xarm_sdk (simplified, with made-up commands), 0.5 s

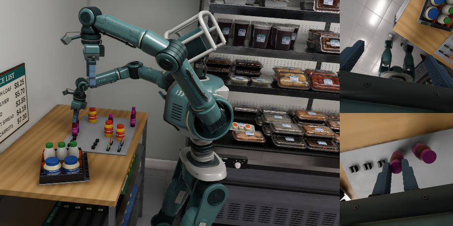R 519 -510 109, 19 -6 -98, -31 -95 0, 20. L 481 124 520, 0 0 -100, 0 -100 0, 110. Base. Camera 573 1338 850, -29 -89 -35, -96 28 7
right.set_servo_cartesian([519.4, -510.4, 109.0, 179.9, -11.4, -18.1])
right.set_gripper_position(152)
left.set_servo_cartesian([480.8, 123.9, 520.3, 180.0, 0.0, 0.0])
left.set_gripper_position(850)
base.move(0.0, 0.0, 0.0)

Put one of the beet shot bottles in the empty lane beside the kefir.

right.set_servo_cartesian([543.7, -446.1, 142.2, 179.9, -11.5, -15.9])
right.set_gripper_position(129)
left.set_servo_cartesian([480.9, 123.9, 520.2, 180.0, 0.0, 0.0])
base.move(-0.1, 0.0, 0.0)
